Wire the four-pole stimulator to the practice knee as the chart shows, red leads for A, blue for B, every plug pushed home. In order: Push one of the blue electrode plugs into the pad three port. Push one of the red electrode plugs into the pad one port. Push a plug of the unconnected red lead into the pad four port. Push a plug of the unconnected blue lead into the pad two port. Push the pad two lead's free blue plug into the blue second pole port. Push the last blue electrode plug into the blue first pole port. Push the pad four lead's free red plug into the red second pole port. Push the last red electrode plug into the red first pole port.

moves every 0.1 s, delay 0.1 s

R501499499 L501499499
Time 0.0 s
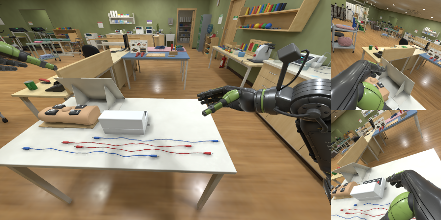C537 R530553325411544508515513598096t515488623i521606624m504606625r487607622l472604602e615585270 L408522336526553581590516460096t515512623i521394624m504394625r487393622l472396602e370536240 E506537

R501497499 L501497499
R501491499e500492500 L501490499e500492500
R500483499e500484500 L501482499e500484500
R500476500e500478501 L500476499e501477499
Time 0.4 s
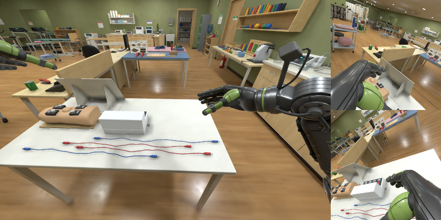C537 R530553325411544508515513598096t515488623i521606624m504606625r487607622l472604602e615585271 L408521336526553581590516460096t515512623i521394624m504394625r487393622l472396602e370535240 E506537

R501474500e499476502 L501474499e501474498
R501475499e500477501 L501474499e501475499
R501478499e500479500 L501478499e500479500
R500479499e500480500 L501479499e500481501
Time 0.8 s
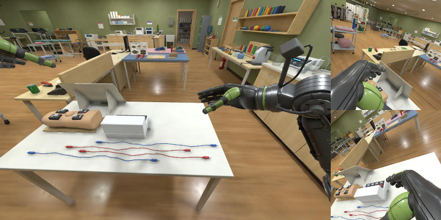C537 R530552325411544508515513598096t515488623i521606624m504606625r487607622l472604602e614584271 L408520336526553581590516460096t515512623i521394624m504394625r487393622l472396602e370534239 E506536

R500479499e500480500 L501479499e500481501
R501480498e500481499 L500479499e500480500
R501481498e500481498 L501481499e499481500
R501484499e501483496 L501484499e498485502
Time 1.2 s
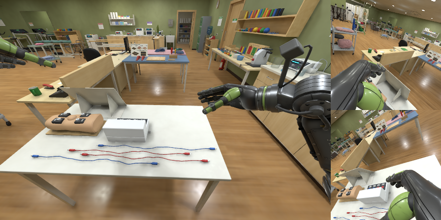C537 R530552325411544508515513598096t515488623i521606624m504606625r487607622l472604602e614584271 L408521336526553580590516460096t515512623i521394624m504394625r487393622l472396602e370534239 E506537

R501491499e501490497 L501490498e498493502
hold
L501499498
hold
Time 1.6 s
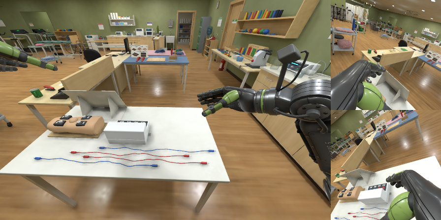C537 R530554325411544508515513598096t515488623i521606624m504606625r487607622l472604602e615585270 L408522336526553580590516460096t515512623i521394624m504394625r487393622l472396602e370536240 E506536

hold
hold
E510506
E530518
E548529
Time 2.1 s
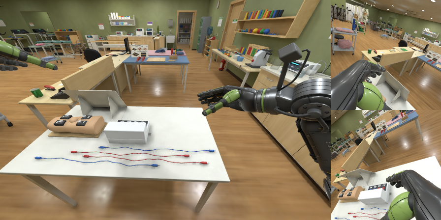C537 R532553325411544510517513598096t515488623i521606624m504606625r487607622l472604602e615585268 L410522338528553580590516458096t515512623i521394624m504394625r487393622l472396602e370536242 E507537

E550530
E535521
hold
hold
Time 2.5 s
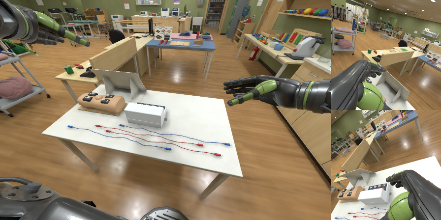C543 R549551318414544525534513593096t515488623i521606624m504606625r487607622l472604602e621582248 L431519352541553574581516443096t515512623i521394624m504394625r487393622l472396602e375533266 E517543

hold
hold
hold
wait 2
B502504502
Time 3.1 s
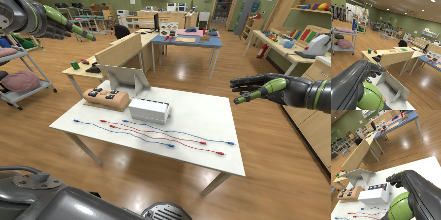C544 R551550317415544527536513592096t515488623i521606624m504606625r487607622l472604602e621582245 L434519354543553573579516442096t515512623i521394624m504394625r487393622l472396602e376533269 E518544

B505510505
B508517508
B511524510
B514530513
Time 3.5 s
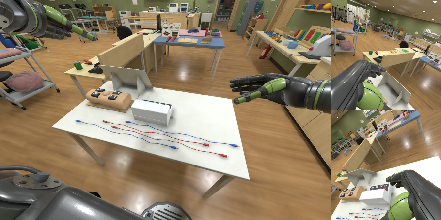C544 R551550317415544528536513592096t515488623i521606624m504606625r487607622l472604602e620582246 L434518354543553573579516442096t515512623i521394624m504394625r487393622l472396602e374533270 E518544

B516536516
B518541518
B520545520
B522550522
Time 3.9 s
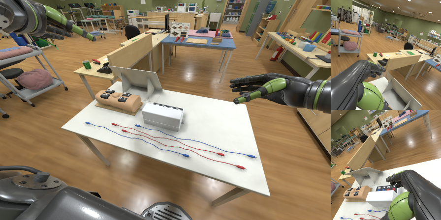C544 R551550317415544527536513592096t515488623i521606624m504606625r487607622l472604602e623582243 L434519354543553573580516442096t515512623i521394624m504394625r487393622l472396602e378533268 E518544

B524554524
L498500500 B526557526
B527560527
B527562528
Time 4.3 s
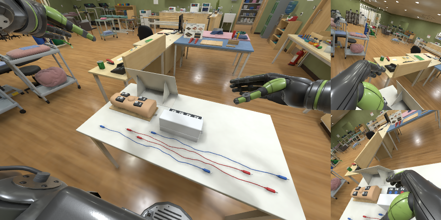C544 R551550317415544527536513592096t515488623i521606624m504606625r487607622l472604602e621582245 L434519354543553573580516442096t515512623i521394624m504394625r487393622l472396602e375533269 E518544

B528564528
B528565529
B528565529
B528564529
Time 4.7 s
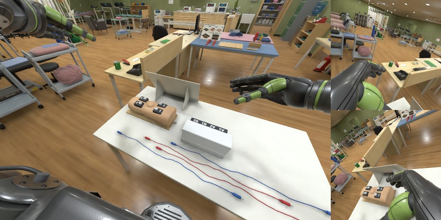C544 R551550317415544527536513592096t515488623i521606624m504606625r487607622l472604602e621582245 L434519354543553573579516442096t515512623i521394624m504394625r487393622l472396602e375533269 E518544

B528562528
B528561527
B526559526
B524556525
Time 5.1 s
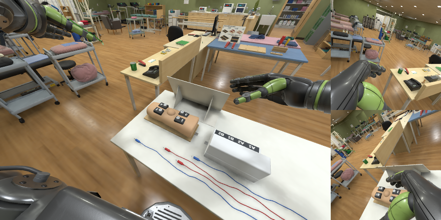C544 R551550317415545527536513592096t515488623i521606624m504606625r487607622l472604602e621582244 L434519354543553573579516441096t515512623i521394624m504394625r487393622l472396602e376533268 E518544

B523552523
B521547521
B519542519
B517537517
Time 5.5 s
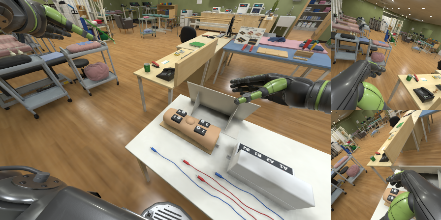C544 R551550317415545527536513592096t515488623i521606624m504606625r487607622l472604602e622582244 L435519354543553573579516441096t515512623i521394624m504394625r487393622l472396602e376533268 E518544

B515531514
B512526511
B509520509
B506513506
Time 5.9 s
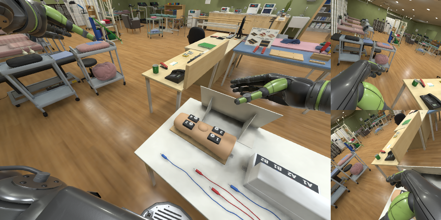C544 R551550317415545527536513592096t515488623i521606624m504606625r487607622l472604602e622582244 L435519354543553573579516441096t515512623i521394624m504394625r487393622l472396602e376532268 E518544

B503506503
hold
hold
hold
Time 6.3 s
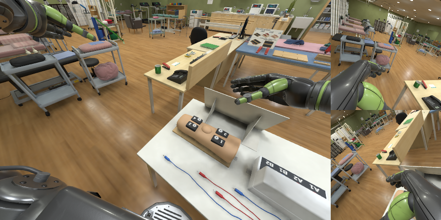C544 R551550317415544528536513592096t515488623i521606624m504606625r487607622l472604602e622582244 L435519354543553573579516441096t515512623i521394624m504394625r487393622l472396602e376532269 E518544

hold
hold
hold
hold
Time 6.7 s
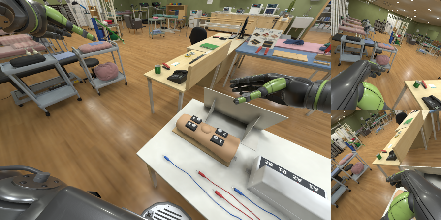C544 R551550317415545527536513592096t515488623i521606624m504606625r487607622l472604602e622582245 L434519354543553573580516441096t515512623i521394624m504394625r487393622l472396602e376533269 E518544

hold
hold
hold
E490502
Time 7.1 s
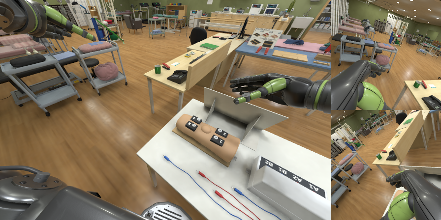C544 R551550317415544527536513592096t515488623i521606624m504606625r487607622l472604602e621582245 L434519354543553573579516441096t515512623i521394624m504394625r487393622l472396602e376533269 E518544

E465507
E431513
E399520
E380524
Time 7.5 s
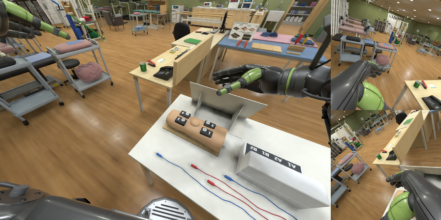C546 R535550325411544512520513597096t515488623i521606624m504606625r487607622l472604602e616581266 L413518341530553579588516456096t515512623i521394624m504394625r487393622l472396602e370532247 E508546

E377525
E391522
E420516
hold
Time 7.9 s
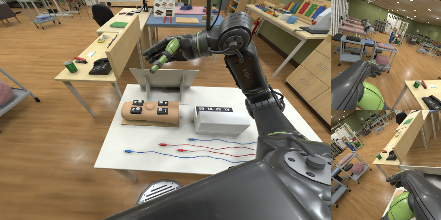C552 R483547331416544468470513595096t515488623i521606624m504606625r487607622l472604602e583579319 L369516286488553584599516504096t515512623i521394624m504394625r487393622l472396602e377530183 E479552

hold
hold
hold
hold
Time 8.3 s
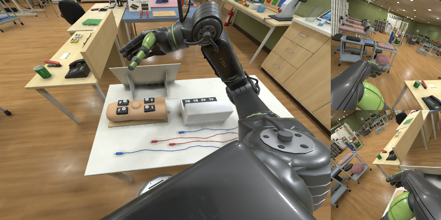C553 R472547329420544459460513591096t515488623i521606624m504606625r487607622l472604602e573579328 L364515272479553582598516515096t515512623i521394624m504394625r487393622l472396602e383529171 E473553

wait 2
Rm500499500
Ri498500500m500488501r500494501l500499500
Ri496500500m500457488r500467498l502482507
Ri495500500m502442464r502438474l505451500
Rm502457455r502445453l507438474
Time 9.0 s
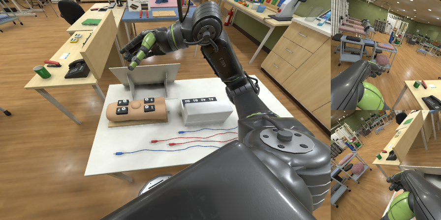C553 R472547329420544459460513591088t515488623i518605624m504575620r487584622l473593607e573579328 L364515272479553582598516515096t515512623i521394624m504394625r487393622l472396602e383529171 E473553

Ri498500500m502481466r503470452l505457455
Rl503485459
Rm500498493l500499480
Rm500499495l501500494
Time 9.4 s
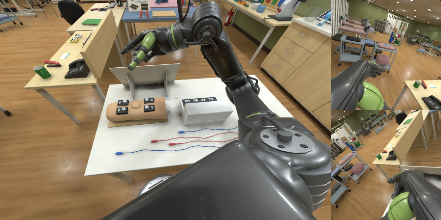C553 R472547329420544459460513591072t515488623i516605624m506544579r490540571l479539563e573579328 L364515272479553582598516515096t515512623i521394624m504394625r487393622l472396602e383529171 E473553

R502499503498501499500t500510501i500490501r500501496l500500498
R503499512493504497500t500512501i500489501
R504502526487507495500t500513501i500487500
R506509541481509492500t500510497i499487490
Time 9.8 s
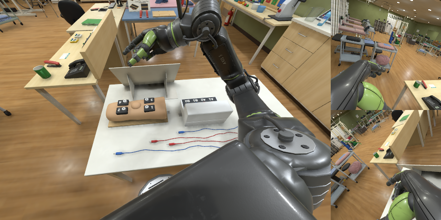C553 R473547333420544459465521591056t515498624i516595625m506543574r490540567l478539560e573578328 L364515272479553582598516515096t515512623i521394624m504394625r487393622l472396602e383529171 E473553

R507515550479511490500t500511490i500486484
R506517553479513488500t501513483i501489484
R505517552479514487500i502490492
R505518551480515487500t501511491i501491497
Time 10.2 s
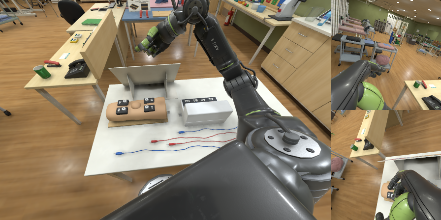C553 R475555358420544460490556582030t517515610i516576608m506543574r490540566l478539560e567571332 L364515272479553582598516515096t515512623i521394624m504394625r487393622l472396602e383529170 E473553

R505519551482516487500t500509497i500495500
R504519551483517486500t499502499i500498499
R505520550485519486500t500507498i501491497m500500498r500500498l501501498
R506521549488521486500t500501500i500499500m500501500r501500500l501500500
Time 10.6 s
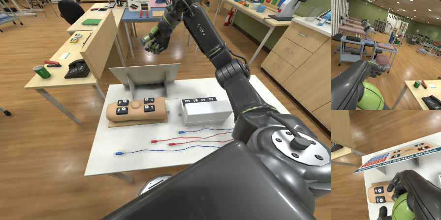C553 R477564380420550467521575563020t516522606i517569607m506543574r490540566l478539559e557563336 L364515272479553582598516515096t515512623i521394624m504394625r487393622l472396602e383529170 E473553

R507524548490523487500t501502500m500500501
R509526547492524488500m500500501r500500501
R510527544494525490500
R511527540496525492500
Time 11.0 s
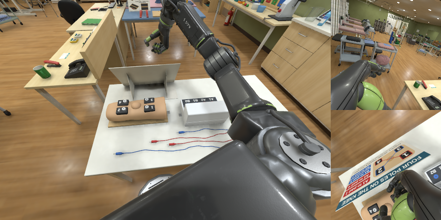C553 R481576402421561487552576539018t517524606i517570608m506543574r490540566l479539560e545554337 L364515272479553582598516515096t515512623i521394624m504394625r487393622l472396602e383530170 E473553

R510525532498522494500
R508519521499518495500
R505512511499512497500
R503504503500506499500
